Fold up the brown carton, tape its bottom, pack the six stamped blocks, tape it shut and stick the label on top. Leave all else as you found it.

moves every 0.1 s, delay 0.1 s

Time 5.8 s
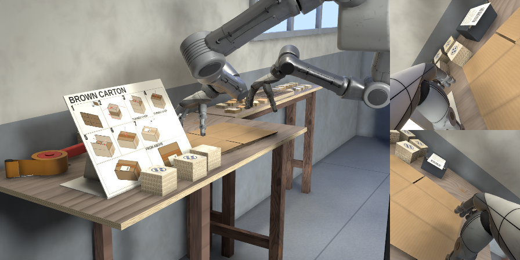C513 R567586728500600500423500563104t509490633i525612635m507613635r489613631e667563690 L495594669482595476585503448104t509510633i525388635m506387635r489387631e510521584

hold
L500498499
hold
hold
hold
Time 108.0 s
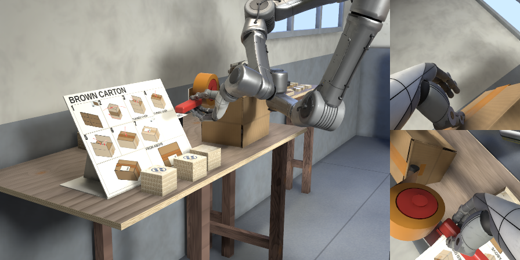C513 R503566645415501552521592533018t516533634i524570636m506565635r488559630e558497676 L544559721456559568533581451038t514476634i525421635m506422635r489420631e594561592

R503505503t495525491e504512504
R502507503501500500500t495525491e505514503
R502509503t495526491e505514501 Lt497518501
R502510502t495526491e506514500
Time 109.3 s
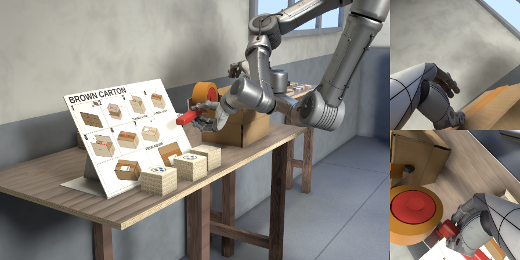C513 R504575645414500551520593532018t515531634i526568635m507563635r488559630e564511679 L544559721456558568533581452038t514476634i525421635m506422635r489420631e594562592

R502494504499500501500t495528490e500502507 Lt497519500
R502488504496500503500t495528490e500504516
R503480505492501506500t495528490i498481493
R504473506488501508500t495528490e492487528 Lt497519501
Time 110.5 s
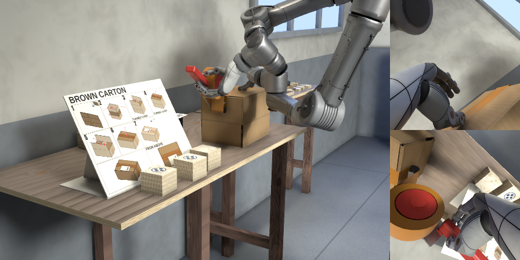C513 R510548654414501551490598482018t516533634i525569635m507564635r488559630e560503711 L544559722456558568533581452039t514476634i525421635m506422635r489420631e594562592

R514477520487501509500t495526491i498479492
R515480522488500509500t495526491i498478492
R514485520489500508500t495526491i498480493
R512490518490501507500t495526491
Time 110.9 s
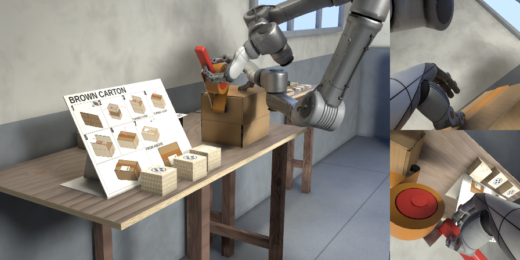C513 R516539663414501551477589461018t516533634i526570635m507564635r488559630e564502727 L544559722456559568533581451039t514476634i525421635m506422635r489420631e593562592

R508498513494501505500t495526491
R504505508498500502500t495526491
R502508503500500500500t495526491 Lt497521500
R501508502t495526491
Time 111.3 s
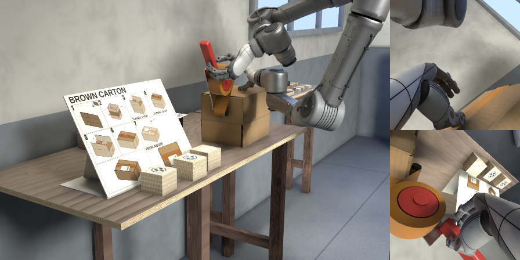C513 R518538667414501551472582451018t516533634i525570636m507565635r488559630e569504735 L544559722456559568533581451039t514476634i525421635m506422635r489420631e593562592

R502506502t495526491
R502504502t495526491
Rt495526491
Rt495526491
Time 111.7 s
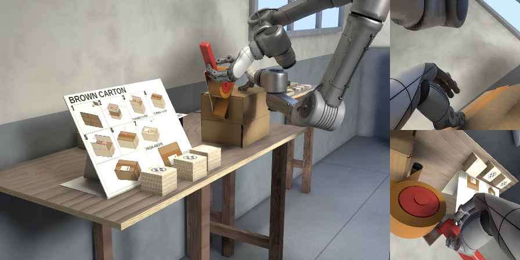C513 R518540667414500551471582451018t516533634i525570636m507564635r488559630e570506735 L544559722456558568533581452039t514476634i525421635m506422635r489420631e594562592

Rt495526491
R500499502501500499500t495526491 L501498498
R497494499500500501500t495526491 L504491495
R494487495497500502500t495526491 L511487485
R491481490495500504500t495526490i497477491 L521487473t498513499
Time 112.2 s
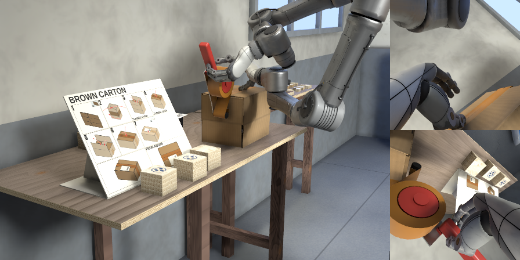C513 R517539667414500551470581449018t516533634i525570636m507565635r488559630e570505735 L545557721456559568533581451046t513484634i525421635m506422635r489420631e593562591

R491481488494500504500t495526491i497478492r501497499 L528491463t499505499
R493485490496500503500t495526491 L531495458t501494500e515505461
R497491494498500502500t495526491 L527493463t502485500e511503465
R499496498t495526490i496479492 L520488473t502485500e504500475
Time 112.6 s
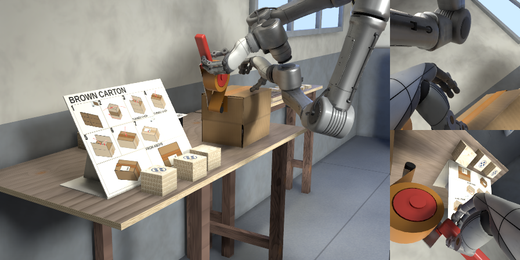C513 R514532663414501552466574442018t516533634i527569635m507565635r489560631e568504734 L555554708455559568533581451056t511493634i525421635m506422635r489420631e598564578

R500493502499500501500t495526490i496480492e499494504 L512481485t502489500
R501485505497500502500t496526490e500490509 L506485495
R502485505497500502500t496526491
Rt496526491
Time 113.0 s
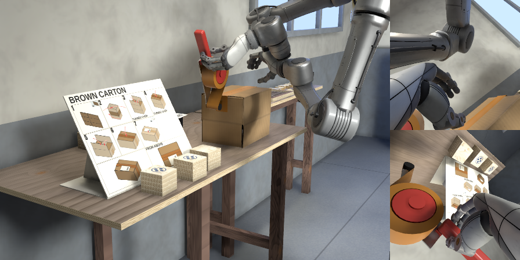C513 R513529664414501552464571440018t516533634i526568635m507564635r489560631e568502735 L560548700455559568533581451040t514478634i525421635m506422635r489420631e597564571

Rt496526491 L502499499
Rt496526491
Rt496526491
Rt496526491
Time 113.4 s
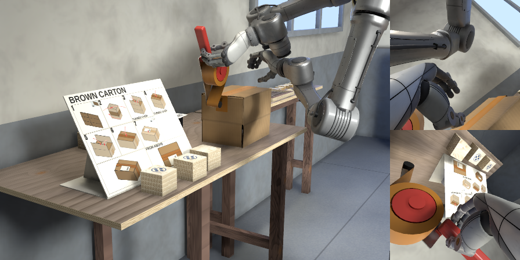C513 R513527664414501552464570439018t516532634i527568635m507564635r489560631e568502736 L561548700455559568533581451040t514478634i525421635m506422635r489420631e598564571

Rt496526491
R502498499t496526491
R502498498t496526491
Rt496526491 L501499499
R501499499t496526491
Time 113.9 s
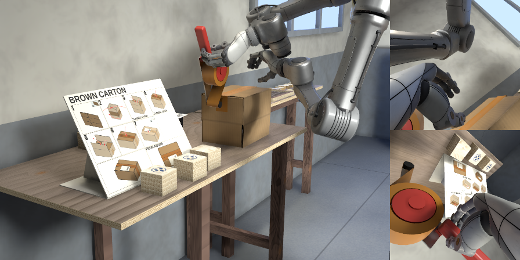C513 R513527664414501552464570439018t516532634i527568635m507564635r489560631e568502736 L560548700455559568533581451040t514477634i525421635m506422635r489420631e598564571

Rt496526491
R502497501500500501500t497526491i496479492 L502501497
R503490506497500502500t497526491 L505505490
R504481513495500503500t497526491 L506508480499499500500
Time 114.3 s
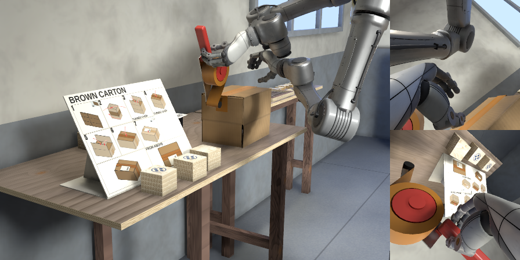C513 R513527664414500552463569438018t516532634i526568635m507564635r489560631e568502736 L561548699455558568533581451040t514477634i525421635m506422635r489420631e598564570

R506470520492500506500t497526491 L502510468498497498500
R507464527489500508500t497526491 L495509460496494496500e506496467
R509465533489500508500t497526491 L485504457494492495500e496492468
R511470537490500507500t497526491 L477500457493490494500e490490471
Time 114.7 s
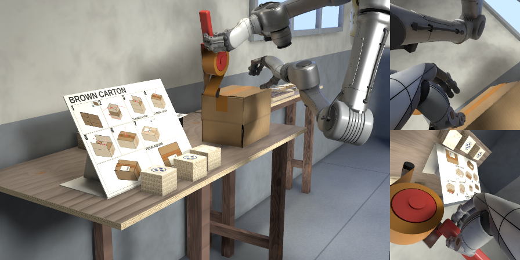C513 R516514674414500551457556429018t516532634i526568635m507564635r489560630e574499747 L560552685454563562539578450040t514477634i525421635m506422635r489420631e603563559

R514478541491500506500t497526491 L474499457493489493500e488489474
R517484544492500506500t497527491 L474498457493489493500e487489476
R518489545493500506500t497527491r500496498 L474498458492489494500e488489478
R518491545494500505500t497527491 L474497462492489494500e487489483
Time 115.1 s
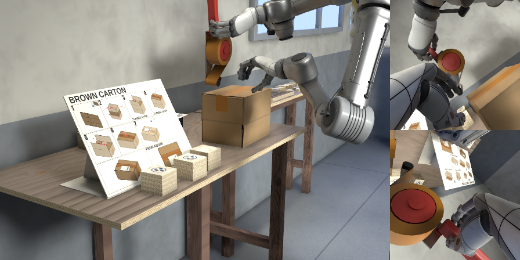C513 R521506692414501551454541421018t516532634i526568635m507564635r489560630e590494766 L549553666453573549554568450040t514477634i525421635m506422635r489420631e598559547

R518492545494501505500t497527490m500495498 L476493473494491495500e482490492
R517493542494501504500t497527490r500497499 L477488489496494497500e476492504
R513494533496500503500t498527491 L476481507e469495519
R508495522498500502500t498527491 L476476519e465495529
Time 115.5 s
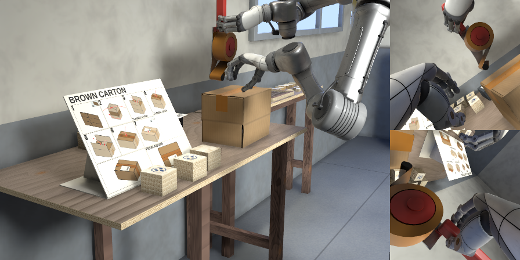C513 R528503711414500551451530418018t515532634i526567635m507564635r489560630e613488782 L538549657453580539563561451040t514477634i525421635m506422635r489420631e592554542

R504497510499500501500t498527490 L475474523e464493532
Rt498527490 L477476521e468491530
Rt498528490 L484481516e476492523
Rt498527491 L491487510e485494515
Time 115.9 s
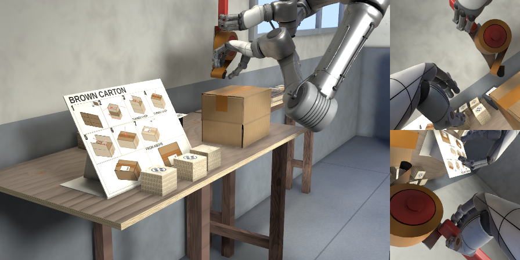C513 R529503715414501551451528417017t515532634i526567635m507564635r489560630e622484786 L528540667453580538563560451040t514477634i525421635m506422635r489420631e577552554

Rt498527491 L496493504
Rt498527491 L500497500
Rt498527491
R501499499500500501500t498528491
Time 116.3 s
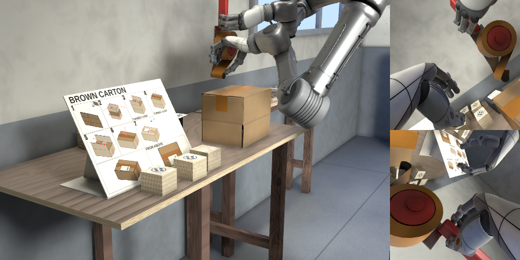C513 R529503715414500551451528417018t515532635i526567635m507564635r489560630e622485786 L526537669453580538563560451040t514477634i525421635m506422635r489420631e573550558

Rt498528491
Rt498528490
R501498498t498528490 B500498500
Rt498528490 B500490501
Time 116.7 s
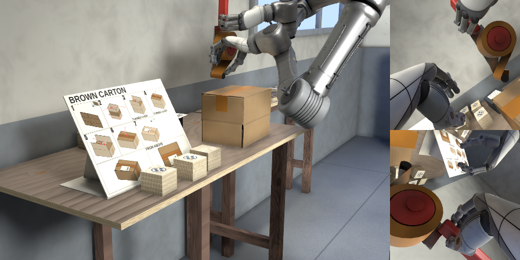C513 R529503715414500551451527417018t515532635i526567635m507564635r489560630e622485786 L526538669453580538563560451040t514477634i525421635m506422635r489420631e573550558

Rt498528490 B499477502
Rt499528490 B498463503
R503499506500500500500t499528490 B498452504
Rt499528490m499496499 B498446505
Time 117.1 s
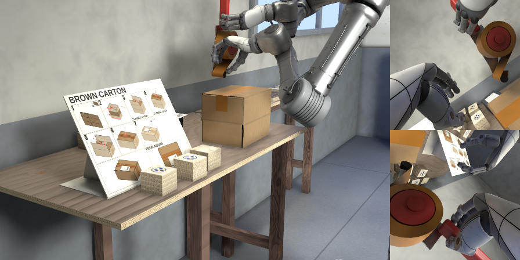C513 R531503724414500551451527417018t515532635i526567635m507564635r489560630e624485794 L529538678453580538563561452040t514477634i525421635m506422635r489420631e576550566

Rt499528490 B498444505
Rt499528490 L500499498500499500500 B498448504
Rt499528490 B498457503
Rt499528490 B498469503
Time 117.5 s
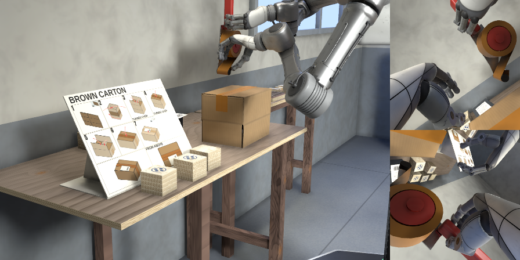C513 R537503746413500549452527416017t515532635i526567635m506564636r489560630e627485816 L534538700452580537564560453040t514477634i525421635m506422635r489420631e583550587

Rt499528490 B499483502
Rt499528490
Rt499528490
Rt499528490
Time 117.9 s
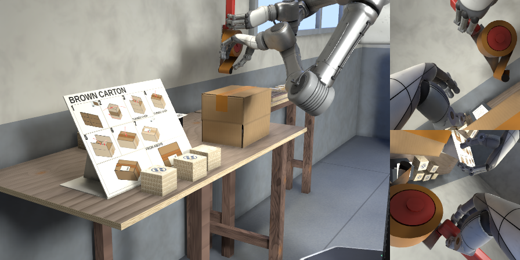C513 R538503751413500549453527416017t515532635i526567635m506564636r489560630e628485823 L536537705452580536565560453040t514477634i525421635m506422635r489420631e586550595

Rt499527490
Rt499527490
Rt499527490
Rt499527490r500496498
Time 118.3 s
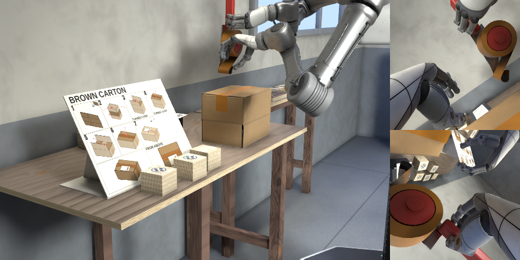C513 R538503751413500549453527416017t515532635i526567635m506564636r489560630e629485824 L536537705452580536565560453040t514477634i525421635m506422635r489420631e586550595

Rt499527490
Rt499527490i496480491
Rt499527490
R500500500t499527490r500497499
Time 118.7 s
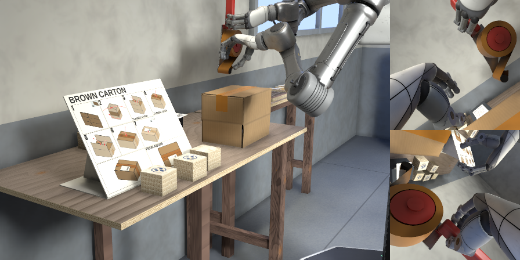C513 R538503751413500549453527416017t515532634i525567635m506564636r489560630e629485824 L536537705452580537565560453040t514477634i525421635m506422635r489420631e586550595

R493506502499501500500t499527490i498479491
R485514504498503500500t499527490
R475525508497505500500t499527491i498479492
R468532510497506500500t499527490i497480492
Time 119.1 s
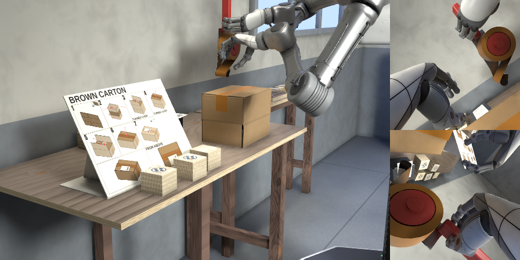C513 R533507753414501552450525417017t515532634i526567635m506564636r489560630e627488823 L536537705452580536565560453040t514477634i525421635m506422635r489420631e586550595

R465535512496506500500t499527490r500496498e486524488
R464535512496506500500t499528490e485523487
R465535512495506500500t500527490e485525485
R466534512495506500500t500527490e485525484
